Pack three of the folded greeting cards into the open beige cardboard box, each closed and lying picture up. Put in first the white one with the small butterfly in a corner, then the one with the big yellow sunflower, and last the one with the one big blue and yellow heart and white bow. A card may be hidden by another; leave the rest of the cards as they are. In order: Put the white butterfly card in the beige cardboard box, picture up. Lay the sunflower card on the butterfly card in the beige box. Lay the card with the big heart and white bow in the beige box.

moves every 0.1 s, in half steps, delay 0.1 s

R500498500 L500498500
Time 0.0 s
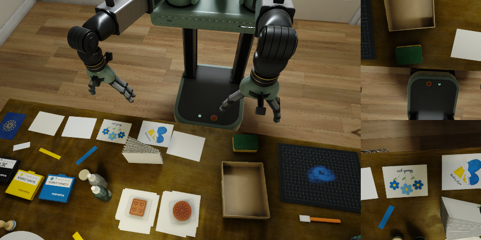C560 R429668373500600500598500481126t500425646i512574647m488574647e440611395 L540644337500600500402500518126t500575645i512426647m488426647e546590360

R500502500 L500502500
R500514500e500516500 L500514500e500516500
R502532501e500534500 L502532501e500534500
R502548501e500550500 L502550501e500550500
R502554501e500554500 L502554501e502554501
R500552500e500552500 L500552500e500554500
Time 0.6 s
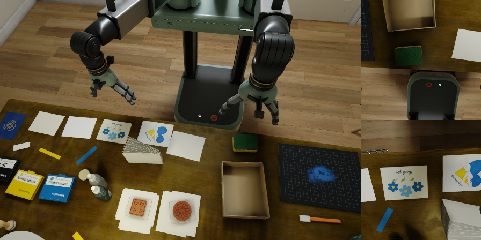C560 R429674373500600500598500481126t500425646i512574647m488574647e440616395 L541649337500600500402500518126t500575645i512426647m488426647e546595360

R500550500e500552500 L500550500e500552500
R500550500e500552500 L500550500e500552500
R499552502e500554500 L499552502e500554500
R499546502e500546500 L500546500e500548500
R500538500e500540500 L500540500e500542500
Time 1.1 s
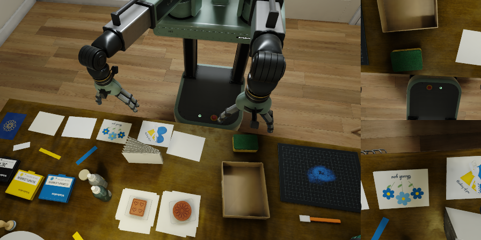C560 R429686373500600500598500481126t500425646i512574647m488574647e440628395 L541662337500600500402500518126t500575645i512426647m488426647e546607360

R500538500e500542500 L500538500e500542500
R500534500e500540500 L502534501e500538500
R502524501 L502524501
hold
L499500502
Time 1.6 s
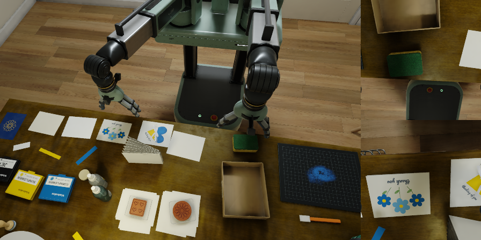C560 R429694373500600500598500481126t500425646i512574647m488574647e440637395 L541670337500600500402500518126t500575645i512426647m488426647e546616360

R500500500
hold
hold
R495494503 L500500500500502500500t500499500i500501500m500501500
R472474517500506500500 L491500502496508499500t500488500i500512500m500512500
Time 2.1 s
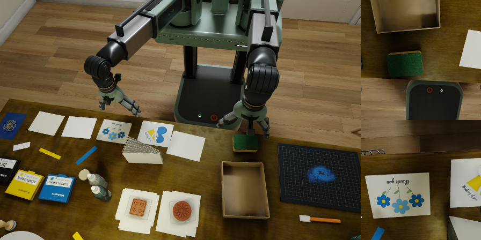C560 R429695373500600500598500481126t500425646i512574647m488574647e440637395 L540671337500600500402500519126t500575645i512426647m488426647e546617360

R445450532500514500500 L480500503491518495500i500512500m500512500
R425434543500518500500 L471500506487524494500t500489500i500511500m500511500
R419430550500520500500 L464500508486530492500t500493499i500511499m500511499
R418436554500520500500 L458502509486532492500t500494500i500511500m500511500
R419444558500520500500 L449504510484536491500t500494500i500511500m500511500
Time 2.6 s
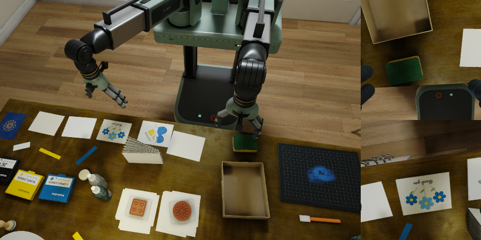C560 R416683381500600500596500471126t500425646i512574647m488574647e430629401 L535671338503600492406506534100t500560646i512443647m488443647e541617365

R415464565500522500500 L436508513480542490500t500494500i500512500m500512500
R417482566502522501500 L423512515478546490500t500493500i500512500m500512500
R441494547502516501500 L408516517476550489500t500492500i500512500m500512500
L401520519476550489500t500491500i500512500m500512500
R494498507 L396520520476550489500t500491500i500512500m500512500
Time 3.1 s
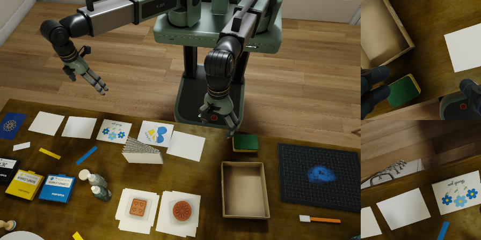C560 R399677393501600500590499457126t500425646i512574647m488574647e415623411 L519674340506597475423521561072t500550646i512460647m488460647e527621376

R502498501499500502500 L396518522476548489500t500491500i500512500m500512500
R502498501 L394518522476548491500t500491500i500512500m500512500
L394520522477546491500t500489500i500512500m500512500
L396518522477546491500t500488500i500505500m500505500
L396518522477544491500t500488500i500505500m500505500
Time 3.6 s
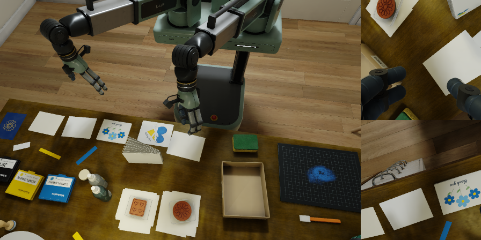C560 R399677394500600500590500457126t500425646i512574647m488574647e415623412 L495678344501590456452539579041t500536646i512478647m488478647e510628389

L396518522477546491500t500487500i500504500m500504500
L396518520478546490500t500497499i500503499m500503499
L396520520476548489500t500487495i500512496m500512496
L399522519474548490500t500495499i500503499m500503499
L401524518474552490500t500484495i500510497m500510497
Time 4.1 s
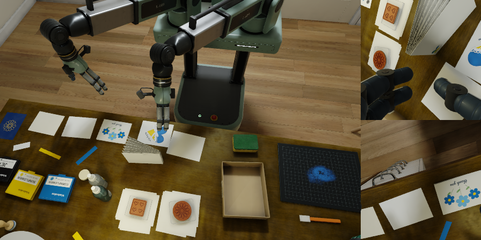C560 R399677394500600500590500457126t500425646i512574647m488574647e415623412 L471682348490581443486556582016t500520643i512486645m488486645e496635400

L411526514474552490500t500501502i500495502m500495502
L427526508474550488500
L445526503476546491500
L465526500479540492500
L478524496481534493500
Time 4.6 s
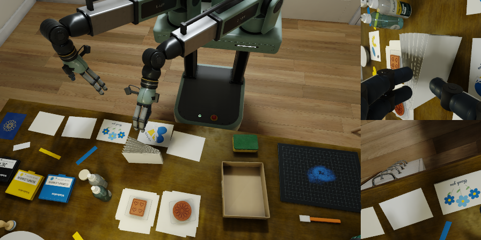C560 R399677394500600500590500457126t500425646i512574647m488574647e415623412 L453688350473571435520571568018t500518645i512483646m488483646e488646407

L491516495489522495500
L497506497494512498500
hold
hold
hold
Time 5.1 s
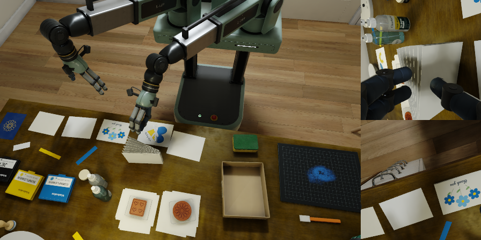C560 R399677394500600500590500457126t500425646i512574647m488574647e415623412 L451691350466567434530574560019t500519645i512482646m488482646e490651407

hold
L502498501
hold
R502496499
hold
L502498499
R502498501
hold
L502500499
L508510486
L516520471500498500500
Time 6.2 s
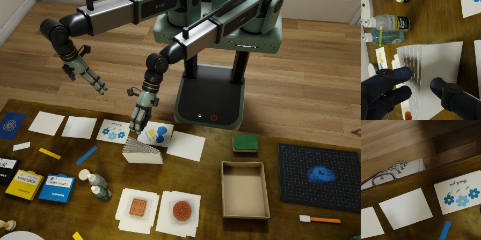C560 R399677394500600500590500457126t500425646i512574647m488574647e415623412 L451691350466567434530574560019t500519645i512482646m488482646e490651407

L521528462
L519528464
L513524477
L509518492
L506512502
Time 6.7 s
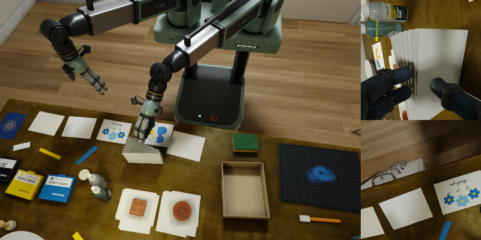C560 R399677394500600500590500457126t500425646i512574647m488574647e415623412 L454697343467567434530574560019t500519645i512482646m488482646e492655401

L505508504
L505506505
L505506505
L504504507
L504502507
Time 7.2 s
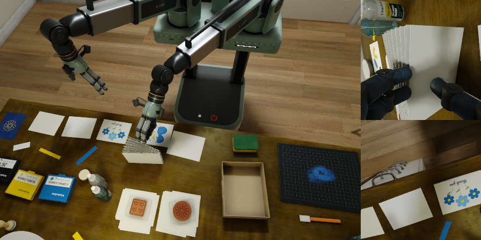C560 R399677394500600500590500457126t500425646i512574647m488574647e415623412 L455699344467567434530574560019t500519645i512482646m488482646e493657402

L505500510
L505498510
L507494510
L505490510
L506490508
